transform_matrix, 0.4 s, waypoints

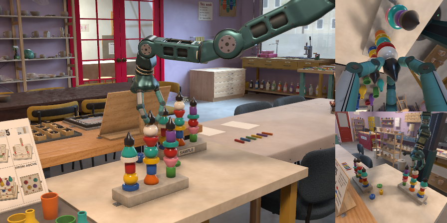R 501 397 274, -25 -4 -97, -95 -18 25, 30, tips 0 -23 154, 21 12 155, -20 12 154. Base. Camera -710 928 549, 88 -44 -19, -45 -90 -1
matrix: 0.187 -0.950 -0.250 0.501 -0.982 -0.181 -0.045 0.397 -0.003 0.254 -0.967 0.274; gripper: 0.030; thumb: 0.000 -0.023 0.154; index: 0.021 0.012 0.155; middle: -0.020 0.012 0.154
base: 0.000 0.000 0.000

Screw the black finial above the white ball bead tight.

matrix: -0.602 -0.771 -0.208 0.499 -0.799 0.581 0.158 0.396 -0.001 0.261 -0.965 0.273; gripper: 0.012; thumb: 0.000 0.007 0.133; index: -0.018 -0.010 0.123; middle: 0.018 -0.010 0.122
base: 0.001 0.000 0.000
